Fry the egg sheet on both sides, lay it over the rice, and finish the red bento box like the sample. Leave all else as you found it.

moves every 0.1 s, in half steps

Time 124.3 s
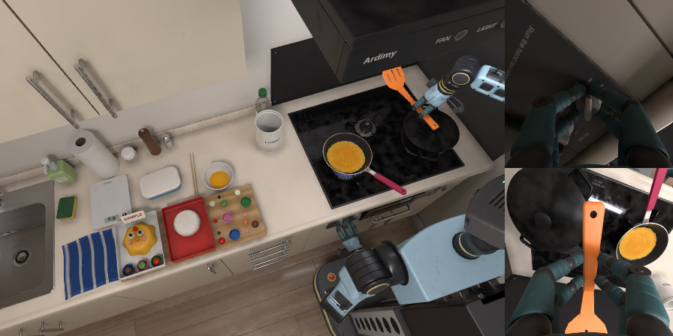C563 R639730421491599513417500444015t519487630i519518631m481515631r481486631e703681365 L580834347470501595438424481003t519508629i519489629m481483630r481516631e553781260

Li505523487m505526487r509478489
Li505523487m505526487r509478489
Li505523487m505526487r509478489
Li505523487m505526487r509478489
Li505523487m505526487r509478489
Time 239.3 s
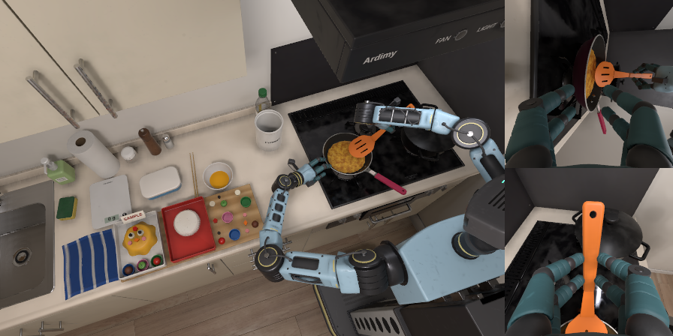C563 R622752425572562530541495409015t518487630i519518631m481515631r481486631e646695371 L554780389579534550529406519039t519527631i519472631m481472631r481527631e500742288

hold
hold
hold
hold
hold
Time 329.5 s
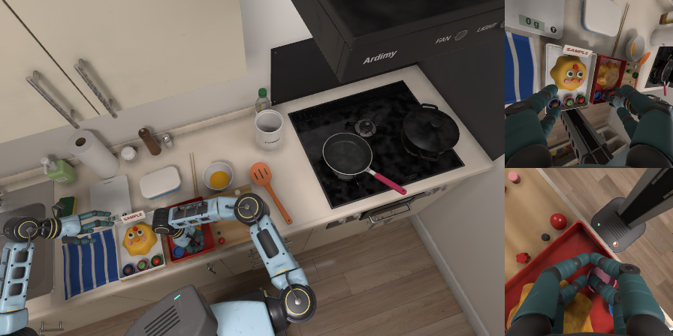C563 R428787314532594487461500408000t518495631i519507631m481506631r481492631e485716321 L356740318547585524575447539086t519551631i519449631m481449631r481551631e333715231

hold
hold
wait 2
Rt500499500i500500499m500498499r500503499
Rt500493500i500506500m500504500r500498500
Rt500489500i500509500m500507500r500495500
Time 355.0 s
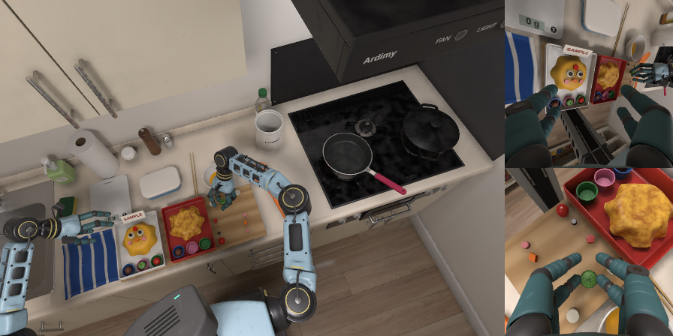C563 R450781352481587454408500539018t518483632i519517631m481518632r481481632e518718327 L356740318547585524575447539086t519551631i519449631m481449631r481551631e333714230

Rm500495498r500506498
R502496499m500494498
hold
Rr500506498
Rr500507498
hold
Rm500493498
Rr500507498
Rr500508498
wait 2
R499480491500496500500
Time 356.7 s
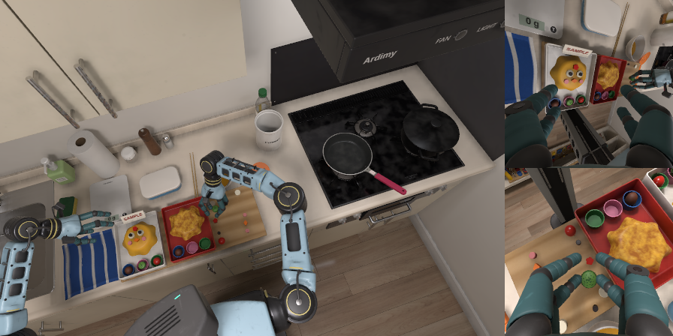C563 R443774340492587451401500515018t518483632i519517631m481518632r481482632e512713327 L356740318547585524575447539086t519551631i519449631m481449631r481551631e333714230

R428498375500432500500
R429500377500432500500m500491497
R432504378500432500500r500509497e399504477
R437510386498436501500e398504471
R454530418498454501500r500510497
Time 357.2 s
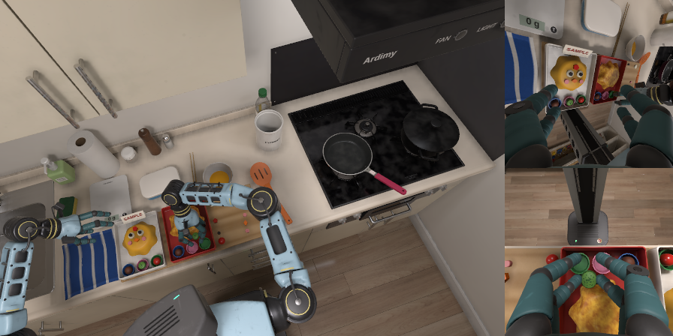C563 R428775314518587454406500465018t518483632i519517631m481518631r481482631e492714324 L356740318547585524575447539086t519551631i519449631m481449631r481551631e333714230

R475548452498474501500
R492548479
R500532493r500510497
R503514498m500490497r500510496
hold
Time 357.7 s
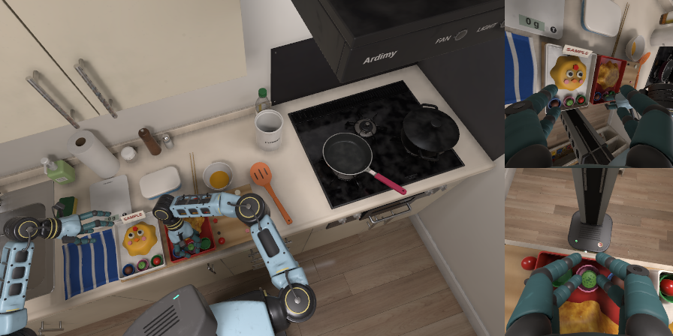C563 R424782308523586455411500454018t518483632i519517631m481518631r481482631e486718322 L356740318547585524575447539086t519551631i519449631m481449631r481551631e333714230

hold
R502500499
hold
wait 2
Rm500489496r500510496
Rt500493500i500507500m500497497r500502497
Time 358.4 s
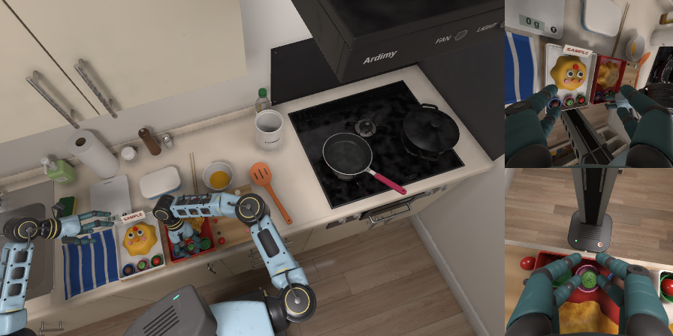C563 R424783308523586455411500454019t518482632i519517631m481518631r481482631e486718322 L356740318547585524575447539086t519551631i519449631m481449631r481551631e333714230

Rm500498497r500501497
Rm500499498r500500498
Rm500500499r500500499
Rm500501500r500499500
Rm500502500
R503494498m500503501r500498501
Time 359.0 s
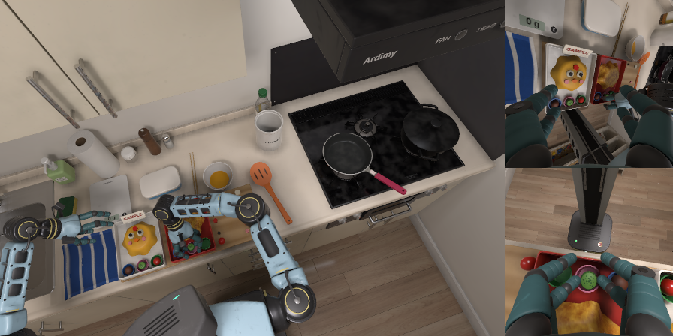C563 R424783308523586455411500454032t518476632i519524631m481520630r481480629e486718322 L356740318547585524575447539086t519551631i519449631m481449631r481551631e333714230

R503484498m500504501r500497502
R514472501501488502500r500496502
R533462508503468505500
R558466514505446509500e528464511
R578478520509426511500m500501501
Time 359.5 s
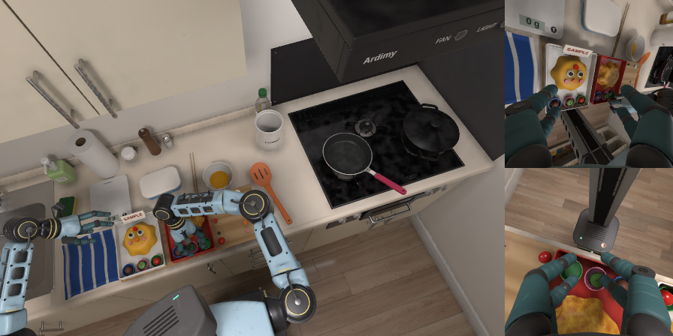C563 R430777309528588463422498437032t518476632i519524631m481524630r481476631e489714323 L356740318547585524575447539086t519551631i519449631m481449631r481551631e333714230

R591490522509412511500
R596494523510406513500
R597502525507404512500e568476515
R597510525507406512500e576478512
R580524519508422509500
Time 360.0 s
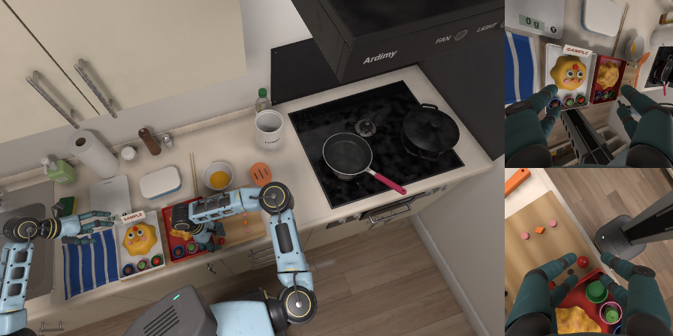C563 R450777316535593492480499402032t518476632i519524631m481524631r481476631e504708327 L356740318547585524575447539086t519551631i519449631m481449631r481551631e333714230

R551536511506452506500
R524534504
R507522500500494500500
hold
hold
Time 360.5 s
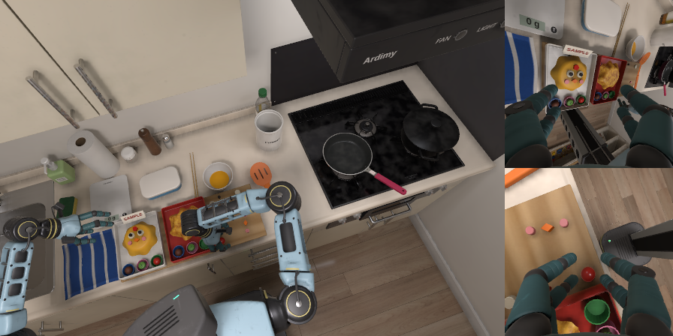C563 R454783317534594498495500400032t518476632i519524631m481524631r481476631e509709327 L356740318547585524575447539086t519551631i519449631m481449631r481551631e333714230

hold
R503500498
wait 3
Rt500498500i500503500m500502500r500497500
hold
Rr500498500
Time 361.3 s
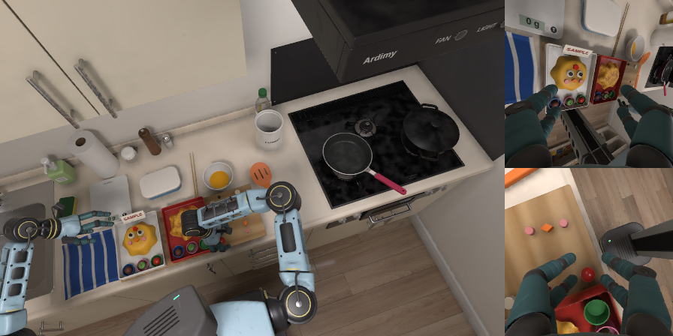C563 R455783317534594498495500400036t518474632i519526631m481526631r481474631e509709327 L356740318547585524575447539086t519551631i519449631m481449631r481551631e333714230

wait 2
R502504499
R503512501
R503520501
R503526501
R503524501
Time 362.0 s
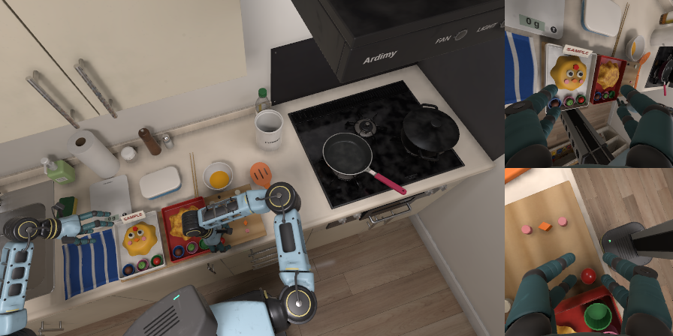C563 R455786317534594498495500400037t518474632i519527631m481526631r481473631e508711327 L356740318547585524575447539086t519551631i519449631m481449631r481551631e333714230

R503520501
hold
R503506498
hold
hold
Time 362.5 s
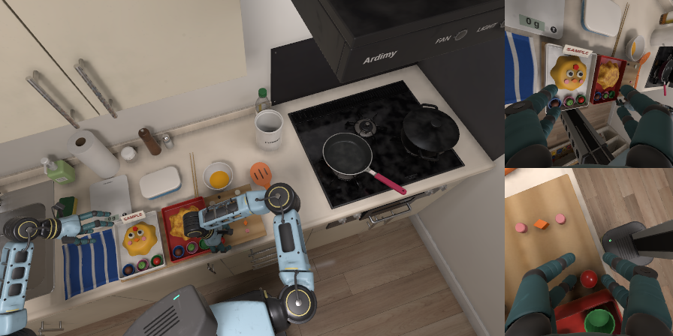C563 R455788317534594498495500400037t518474632i519527631m481526631r481473631e508712327 L356740318547585524575447539086t519551631i519449631m481449631r481551631e333714230

hold
Rt500506500i500494500m500494500r500506500
R502498499
Rt500506500i500494500m500494500r500506500
Rt500505500i500494500m500495500r500506500
Rt500504499i500495499m500495499r500505499
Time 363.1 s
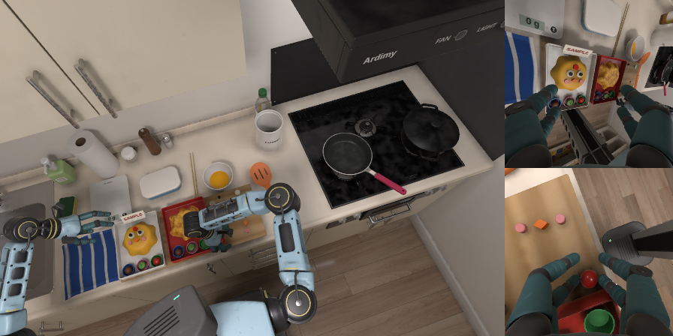C563 R455788317534594498495500400025t518480632i519521631m481521631r481479631e508712327 L356740318547585524575447539086t519551631i519449631m481449631r481551631e333714230

Rt500506498i500491497m500491497r500509497
Rt500501500i500499500m500497500r500503500
Rm500497500
Rm500496500r500503500
hold
Rm500495499
R502494499m500495498r500504499
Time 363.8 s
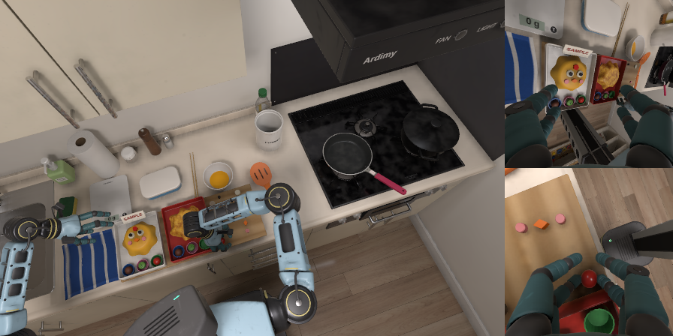C563 R455788317534594498495500400017t518483631i519517631m481519632r481481632e508712327 L356740318547585524575447539086t519551631i519449631m481449631r481551631e333714230

R502486499
R502468499m500494498r500505498
R503456498
R503462498
Rm500494498r500506498
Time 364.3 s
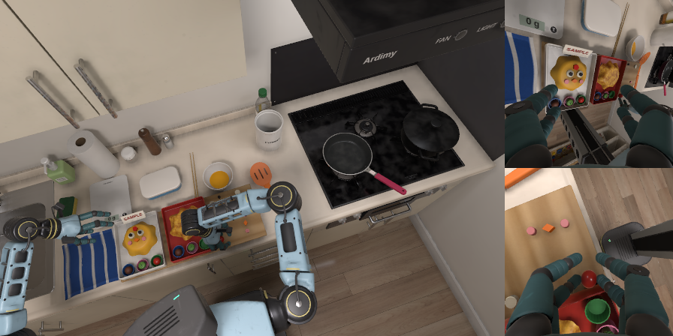C563 R455782317534594498495500400018t518483631i519517631m481519631r481481631e509710327 L356740318547585524575447539086t519551631i519449631m481449631r481551631e332714230

hold
hold
Rm500493498r500506498
R502496499r500507498
R499482498499504498500e494488499
R491470496498510497500e486480497
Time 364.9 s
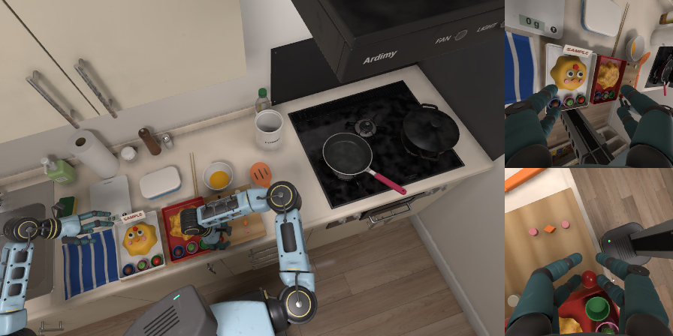C563 R454780317535594498494500400018t518483631i519517631m481518631r481481631e509709327 L356740318547585524575447539086t519551631i519449631m481449631r481551631e332714230

R468468489496532490500e456488494
R443478483494554483500r500508498
R425492480494570478500m500492498
R423504482494570478500
R444522485495552484500
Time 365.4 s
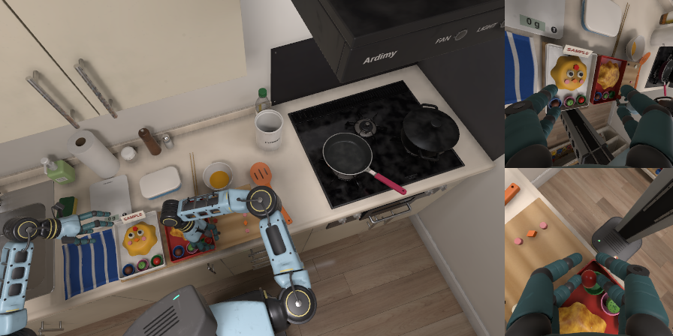C563 R441777314542588478454499411018t518483631i519517631m481518631r481482631e495710325 L355740318547585524575447539086t519551631i519449631m481449631r481551631e333714230

R470536490496532490500m500492497r500508497
R491534494
R501524497r500509497
Rm500491497
R502504499
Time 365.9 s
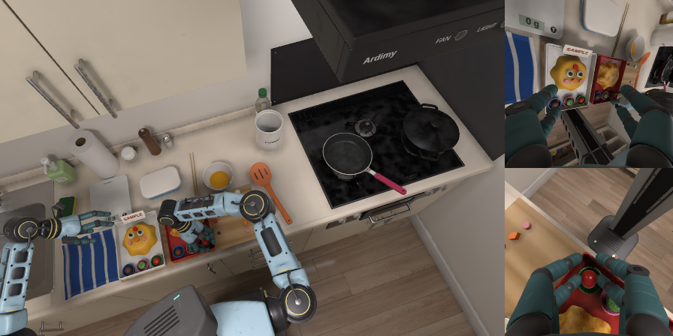C563 R439782313542586473446500416018t518483631i519517631m481518631r481482631e490715323 L356740318547585524575447539086t519551631i519449631m481449631r481551631e333714230

hold
Rr500509497
hold
Rt500494500i500505500m500496498r500504498
Rt500492500i500507500m500499498r500501498
Rm500500498r500500498
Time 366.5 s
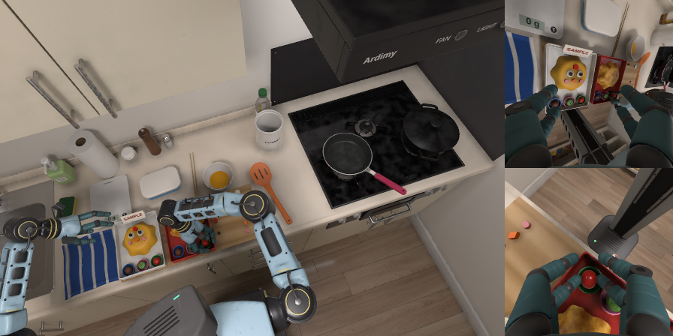C563 R438783313542587473446500416028t518477631i519522631m481519630r481481630e490715323 L356740318547585524575447539086t519551631i519449631m481449631r481551631e333714230

Rm500501498r500499498
Rm500501499r500499499
Rm500502500r500498500
R503498498m500503501r500497501
R503490498m500504502r500496502
R503478498
